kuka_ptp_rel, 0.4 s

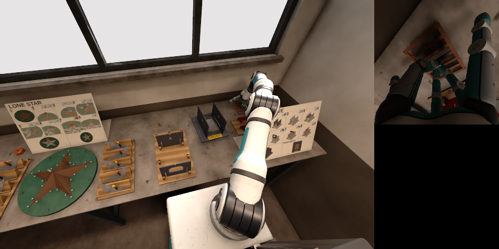R joints 36 64 45 6 62 147, 698 -428 44, 17 -1 -98, -98 9 -17, 0, tips 0 -8 146, 100 -33 140, 6 6 147, -5 6 149, -100 -32 140. Torso joints 627. Base. Camera 19 166 750, 63 -15 -76, -23 -97 0

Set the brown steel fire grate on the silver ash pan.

PTP_REL {A1 -0.02, A2 -1.47, A3 -0.29, A4 -0.10, A5 1.75, A6 0.24}
GRIP(18.8)
SET_ring({ring_x 0.3, ring_y -1.4, ring_z -1.3})
SET_little({little_x 5.3, little_y 1.7, little_z 2.9})
